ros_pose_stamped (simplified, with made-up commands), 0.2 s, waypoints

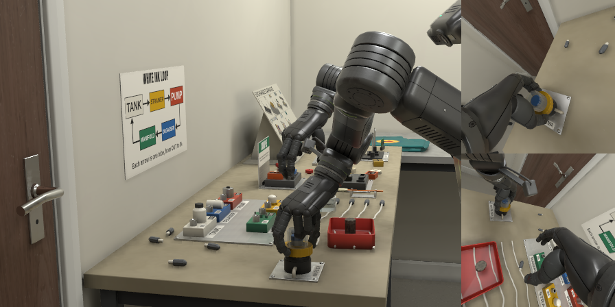R 435 -154 153, 0 0 -100, 76 65 0, 80, tips 15 -1 125, 24 94 125, 6 94 126, -10 40 66, -22 39 60. L 448 86 55, 4 -5 -100, -78 -62 0, 50, tips 14 -15 124, 23 -79 125, 6 -79 125, -10 -40 61, -21 -40 55. Base. Camera 427 1301 445, 12 -98 -17, -99 -12 -2
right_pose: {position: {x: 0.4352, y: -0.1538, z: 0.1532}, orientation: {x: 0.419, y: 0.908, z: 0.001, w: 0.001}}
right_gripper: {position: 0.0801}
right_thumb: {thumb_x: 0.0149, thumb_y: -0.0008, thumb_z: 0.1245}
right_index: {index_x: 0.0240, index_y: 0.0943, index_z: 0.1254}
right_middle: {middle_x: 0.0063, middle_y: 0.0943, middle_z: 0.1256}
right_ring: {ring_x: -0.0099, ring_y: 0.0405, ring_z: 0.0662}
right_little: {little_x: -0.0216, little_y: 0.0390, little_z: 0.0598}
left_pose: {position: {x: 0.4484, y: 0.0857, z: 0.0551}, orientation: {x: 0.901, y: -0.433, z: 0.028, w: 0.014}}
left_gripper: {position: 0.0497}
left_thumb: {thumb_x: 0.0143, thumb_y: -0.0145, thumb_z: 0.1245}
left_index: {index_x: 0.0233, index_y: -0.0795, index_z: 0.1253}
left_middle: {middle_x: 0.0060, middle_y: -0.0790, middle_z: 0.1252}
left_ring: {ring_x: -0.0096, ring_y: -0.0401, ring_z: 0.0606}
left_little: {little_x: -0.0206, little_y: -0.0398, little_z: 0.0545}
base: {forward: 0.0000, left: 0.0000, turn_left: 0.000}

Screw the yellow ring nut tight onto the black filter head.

right_pose: {position: {x: 0.4350, y: -0.1540, z: 0.1533}, orientation: {x: 0.422, y: 0.906, z: 0.005, w: 0.004}}
right_gripper: {position: 0.0799}
right_thumb: {thumb_x: 0.0149, thumb_y: -0.0009, thumb_z: 0.1245}
right_index: {index_x: 0.0239, index_y: 0.0945, index_z: 0.1254}
right_middle: {middle_x: 0.0062, middle_y: 0.0942, middle_z: 0.1256}
right_ring: {ring_x: -0.0099, ring_y: 0.0405, ring_z: 0.0664}
right_little: {little_x: -0.0213, little_y: 0.0391, little_z: 0.0598}
left_pose: {position: {x: 0.4491, y: 0.0851, z: 0.0550}, orientation: {x: 0.621, y: -0.783, z: 0.020, w: 0.024}}
left_gripper: {position: 0.0355}
left_thumb: {thumb_x: 0.0182, thumb_y: -0.0520, thumb_z: 0.1142}
left_index: {index_x: 0.0217, index_y: -0.0593, index_z: 0.1214}
left_middle: {middle_x: 0.0060, middle_y: -0.0599, middle_z: 0.1201}
left_ring: {ring_x: -0.0097, ring_y: -0.0407, ring_z: 0.0580}
left_little: {little_x: -0.0208, little_y: -0.0397, little_z: 0.0529}
base: {forward: -0.0002, left: 0.0002, turn_left: 0.000}
